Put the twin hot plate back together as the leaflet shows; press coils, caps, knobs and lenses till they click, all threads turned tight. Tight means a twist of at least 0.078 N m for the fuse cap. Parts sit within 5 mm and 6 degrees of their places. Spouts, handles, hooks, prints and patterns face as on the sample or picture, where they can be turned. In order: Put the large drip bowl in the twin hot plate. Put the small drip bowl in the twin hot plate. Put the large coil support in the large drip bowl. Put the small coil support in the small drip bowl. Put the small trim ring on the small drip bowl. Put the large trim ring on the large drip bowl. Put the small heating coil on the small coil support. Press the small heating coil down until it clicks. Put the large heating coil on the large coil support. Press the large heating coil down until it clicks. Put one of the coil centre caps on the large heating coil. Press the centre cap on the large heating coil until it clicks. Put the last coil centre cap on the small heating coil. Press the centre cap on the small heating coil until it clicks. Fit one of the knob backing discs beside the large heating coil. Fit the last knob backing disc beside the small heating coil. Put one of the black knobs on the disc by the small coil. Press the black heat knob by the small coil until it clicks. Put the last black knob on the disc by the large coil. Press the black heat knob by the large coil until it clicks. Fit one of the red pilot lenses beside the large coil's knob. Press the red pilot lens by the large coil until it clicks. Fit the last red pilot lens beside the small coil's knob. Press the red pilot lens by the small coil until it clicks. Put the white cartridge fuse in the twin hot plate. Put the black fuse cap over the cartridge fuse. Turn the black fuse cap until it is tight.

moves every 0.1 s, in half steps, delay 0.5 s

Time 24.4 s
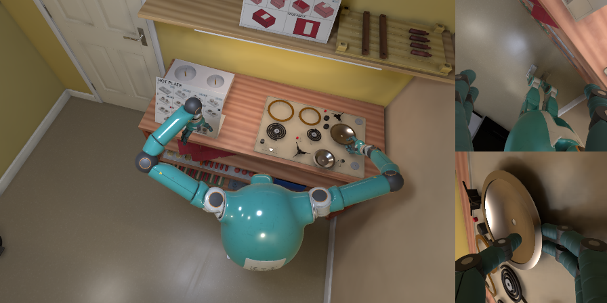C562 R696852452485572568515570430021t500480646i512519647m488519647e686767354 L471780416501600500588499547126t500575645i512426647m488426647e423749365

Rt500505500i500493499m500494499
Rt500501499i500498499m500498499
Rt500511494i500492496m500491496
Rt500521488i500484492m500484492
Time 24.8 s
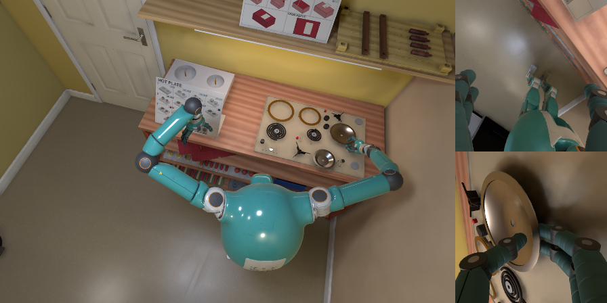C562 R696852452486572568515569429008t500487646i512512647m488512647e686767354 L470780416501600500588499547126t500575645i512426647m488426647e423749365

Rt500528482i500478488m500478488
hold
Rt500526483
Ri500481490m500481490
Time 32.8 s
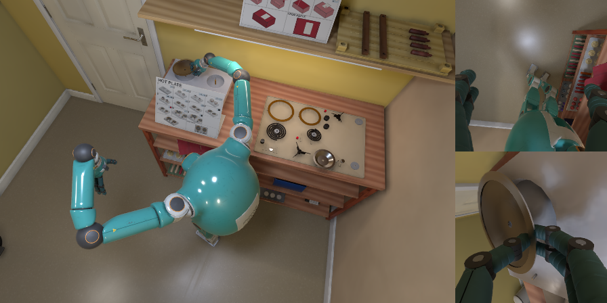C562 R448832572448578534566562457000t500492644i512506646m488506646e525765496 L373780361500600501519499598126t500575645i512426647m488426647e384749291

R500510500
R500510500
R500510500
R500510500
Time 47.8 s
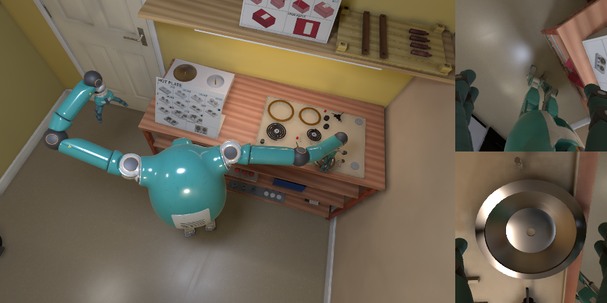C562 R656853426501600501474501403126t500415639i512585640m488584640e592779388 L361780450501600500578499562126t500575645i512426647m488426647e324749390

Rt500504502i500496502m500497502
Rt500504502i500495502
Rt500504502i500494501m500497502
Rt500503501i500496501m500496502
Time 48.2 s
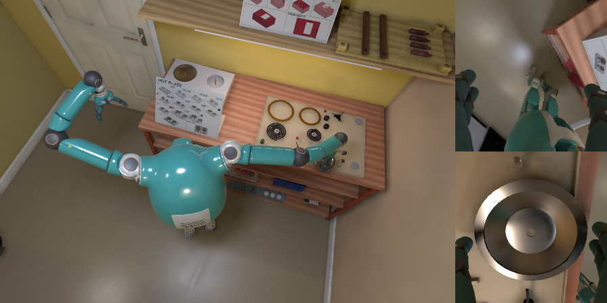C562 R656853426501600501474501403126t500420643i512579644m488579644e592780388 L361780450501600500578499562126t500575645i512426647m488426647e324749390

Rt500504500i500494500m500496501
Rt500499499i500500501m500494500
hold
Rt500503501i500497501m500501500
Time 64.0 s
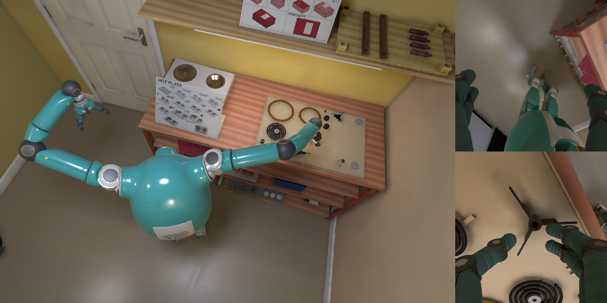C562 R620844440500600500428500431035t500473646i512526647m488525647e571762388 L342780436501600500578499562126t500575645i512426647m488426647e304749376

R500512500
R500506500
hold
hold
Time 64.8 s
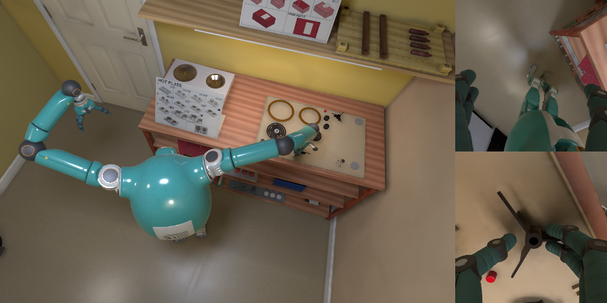C562 R620854439500600500428500431035t500473646i512526647m488525647e570762394 L342780436501600500578499562126t500575645i512426647m488426647e304749377

Rt500501500i500496500m500499500
Rt500503499i500498499m500496499
Rt500507498i500495498m500493498
Rt500510496i500494497m500492497
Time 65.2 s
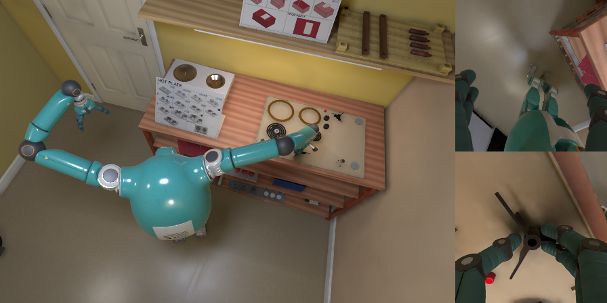C562 R620855438500600500428500431019t500482646i512517647m488518647e570762393 L342780436501600500578499562126t500575645i512426647m488426647e304749377

Rt500506498i500496499m500495498
Rt500506498m500495498
R500498500
R500480500
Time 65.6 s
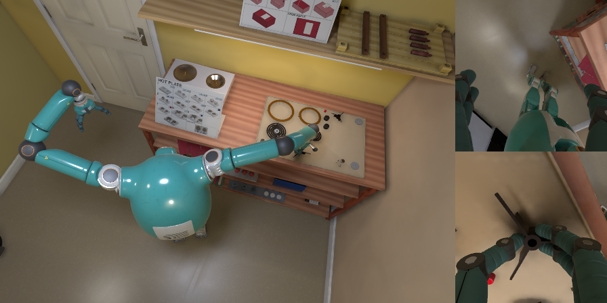C562 R620855438500600500428500431013t500484646i512513647m488515647e570762393 L342780436501600500578499562126t500575645i512426647m488426647e304749377

R500456502e500486480
R492432513500498500500e498482475
R481418525500494500500
R462418552500484500500
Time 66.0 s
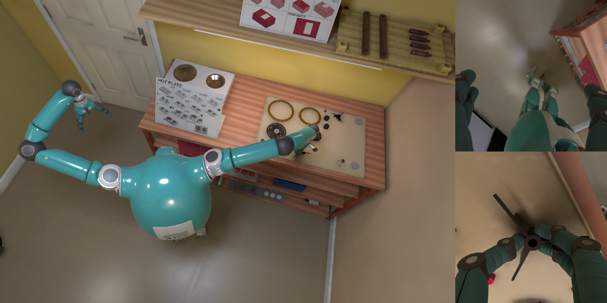C562 R620855438500600500428500431011t500485645i512512646m488515647e570762393 L342780436501600500578499562126t500575645i512426647m488426647e304749376

R448426576500474500500t500507498i500495498m500494498
R435452592500462502500t500508497i500494498m500493498
R430476599502452502500
R427492605502446502500t500507497i500495498
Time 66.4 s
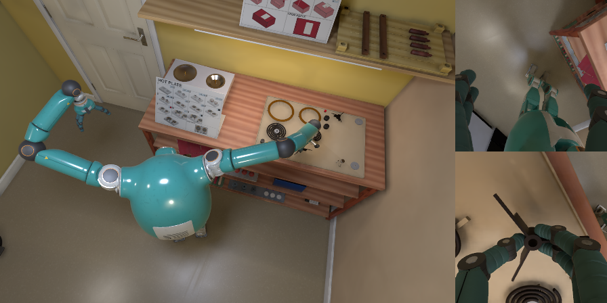C562 R619844440500600500429500430011t500485645i512512647m488515647e570760389 L342780436501600500578499562126t500575645i512426647m488426647e304749376

R429498605500446502500t500505498i500496498m500495498
R431502602500450502500
R435502594502456502500
R443500581502464502500i500497499
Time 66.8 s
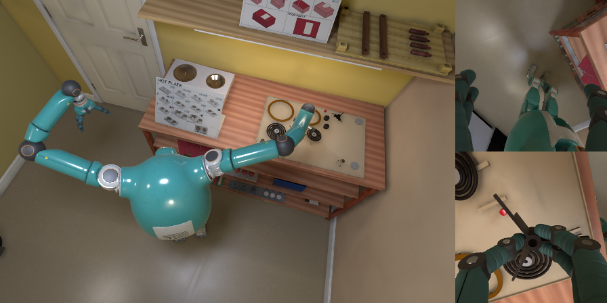C562 R607830457499600501447500415011t500485645i512512646m488515647e570758391 L342780436501600500578499562126t500575645i512426647m488426647e304749377

R454498567500474502500
R465500551500484500500e477504549
R476500534500490500500
R487500518
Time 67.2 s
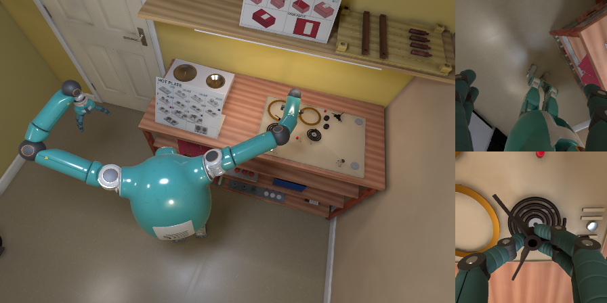C562 R591830479498600500483500402011t500485645i512512646m488515647e567761406 L342780436501600500578499562126t500575645i512426647m488426647e304749377

hold
hold
R502500498
hold
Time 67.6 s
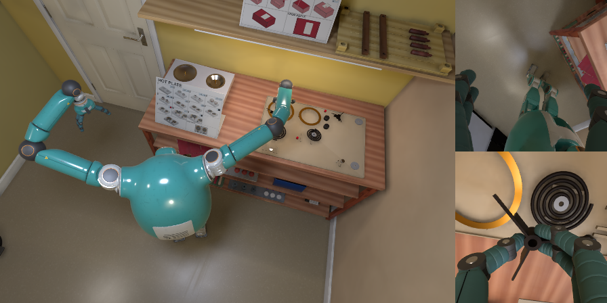C562 R581830492497600500500500400011t500485645i512512646m488515647e562764419 L342780436501600500578499562126t500575645i512426647m488426647e304749377

hold
hold
R502498498
hold
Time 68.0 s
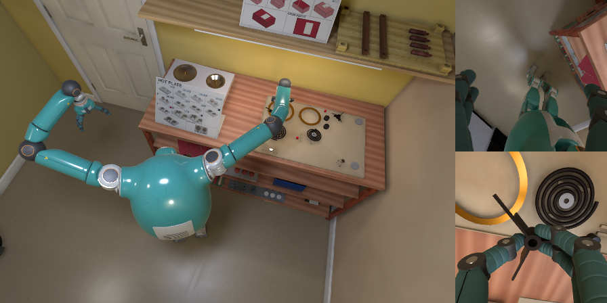C562 R580830493497600500502500400011t500485645i512512646m488515647e560764422 L342780436501600500578499562126t500575645i512426647m488426647e304749377

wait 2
B501500503
B505501511
B510503523
B514506536
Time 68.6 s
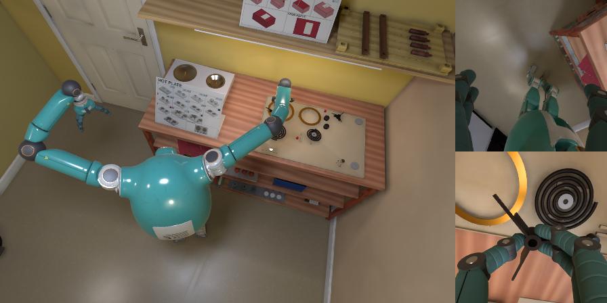C562 R581829493497600500501500400011t500485645i512512646m488515647e561764421 L342780436501600500578499562126t500575645i512426647m488426647e304749377

B519507547
B523509557
R499500502 B526510565
B528511571
B530512575
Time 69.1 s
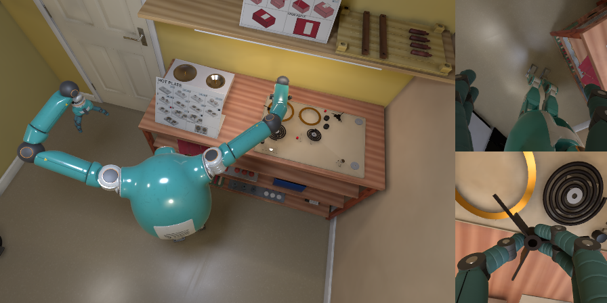C562 R576829499497600500505500400011t500485645i512512646m488515647e558764427 L339780434500600501576499565126t500575645i512426647m488426647e303749374

B530512577
B530512577
B530512575
B528511570
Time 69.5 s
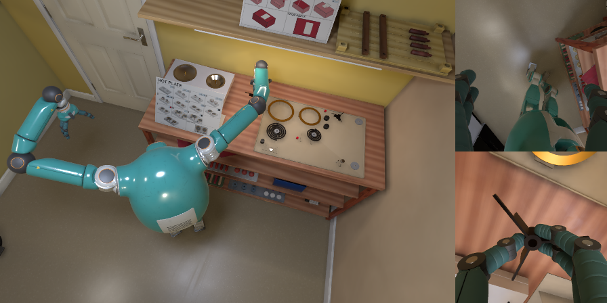C562 R545829529497600499521500402011t500485645i512512646m488515647e540764455 L322780426500600501565499576126t500575645i512426647m488426647e297749360

B525510564
B522509556
B519507547
B514505536
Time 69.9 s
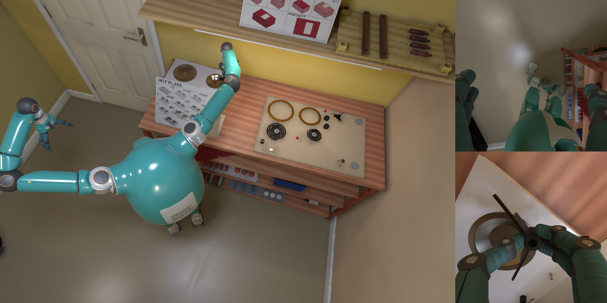C562 R496829561497600498543500410011t500485645i512512646m488515647e507764488 L303780410500600501545499589126t500575645i512426647m488426647e293749340

R501500499501500501500 B509503524
B505501512
R504498499
hold
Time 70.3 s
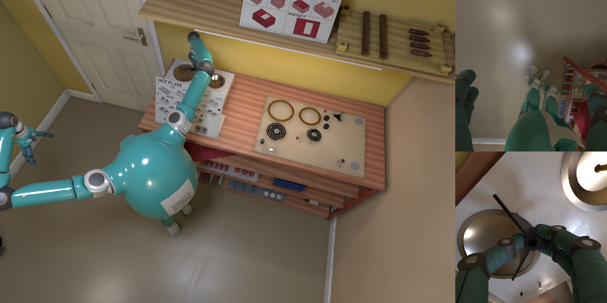C562 R449829579498600498560500420011t500485645i512512646m488515647e475764509 L289780393500600501527499596126t500575645i512426647m488426647e294749322

hold
hold
hold
R507510499
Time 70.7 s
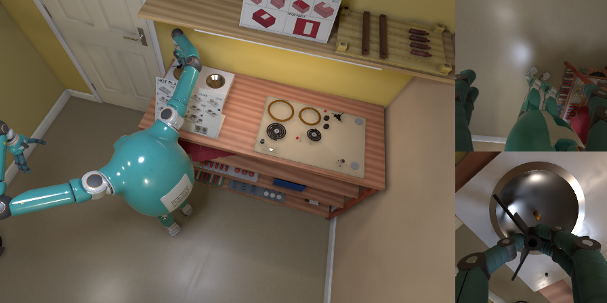C562 R429829584497600498566500425011t500485645i512512646m488515647e461764516 L284780385500600501519499598126t500575645i512426647m488426647e295749315

R514522499500502497500
R516528500
R510528500
R507522499
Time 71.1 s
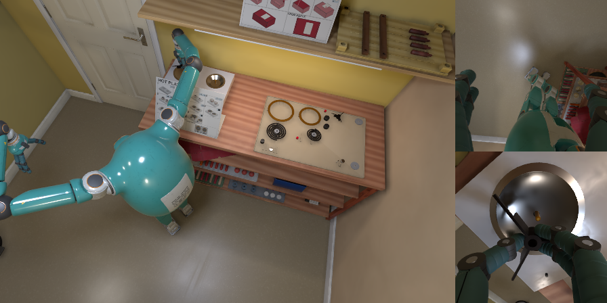C562 R430829584497600498566501425011t500485645i512512646m488515647e461764516 L285780385500600501519499598126t500575645i512426647m488426647e295749316

R503514500
hold
R500502500
hold
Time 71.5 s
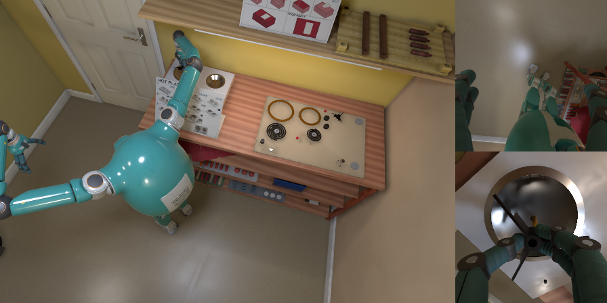C562 R432833584498600498565500424011t500485645i512512646m488515647e462765516 L285780385500600501519499598126t500575645i512426647m488426647e295749316

hold
R500502500502502499500
R502506499
R502508499499502498500
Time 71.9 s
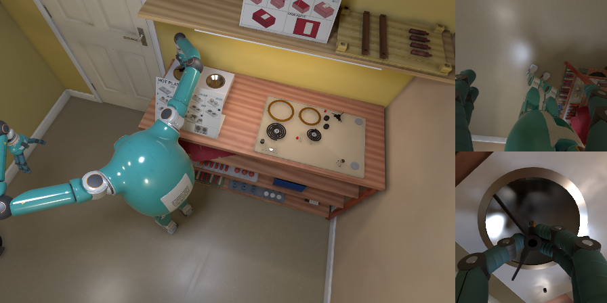C562 R433837584498600498565500424011t500485645i512512646m488515647e462766516 L285780385500600501519499598126t500575645i512426647m488426647e295749316

R502510499
R500512500
R500512500
R500512500
R500512500
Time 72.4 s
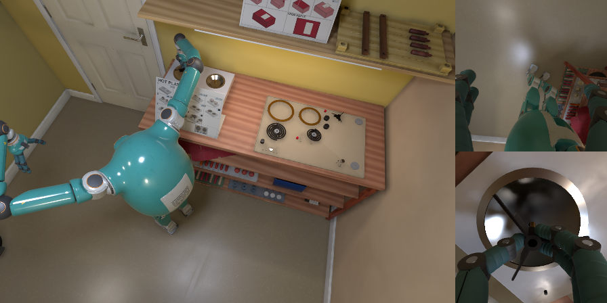C562 R433838583499600499564500424011t500485645i512512646m488515647e463766516 L285780385500600501519499598126t500575645i512426647m488426647e295749316

R500510500
R500510500
R500510500
R500512500
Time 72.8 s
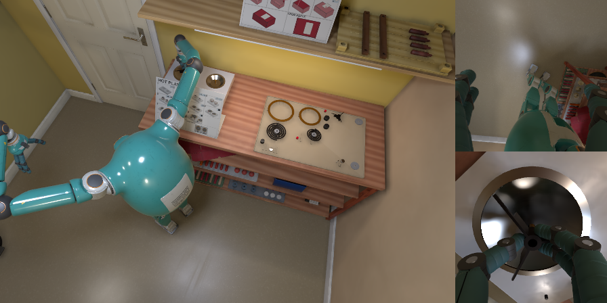C562 R433840583499600498564499423011t500485645i512512646m488515647e462767516 L285780385500600501519499598126t500575645i512426647m488426647e295749316

R500512500
R500512500
R500510500
R500510500
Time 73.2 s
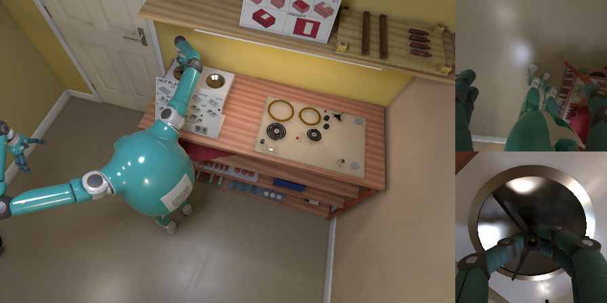C562 R433842583499600498564499423011t500485645i512512646m488515647e462767517 L285780385500600501519499598126t500575645i512426647m488426647e295749316

R500510500
R500500500
Rt500507498m500494499
Rm500494498
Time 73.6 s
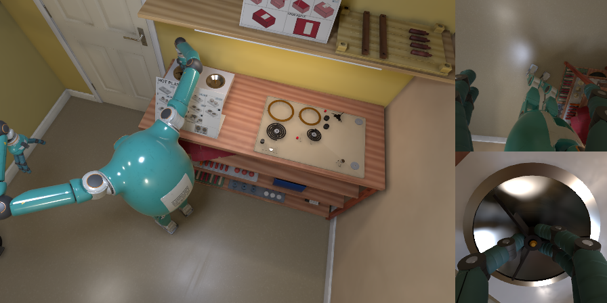C562 R433845583499600498564499423011t500485645i512512646m488515647e461768517 L285780385500600501519499598126t500575645i512426647m488426647e295749316

hold
Ri500496499
hold
Rt500505498i500497499m500495498
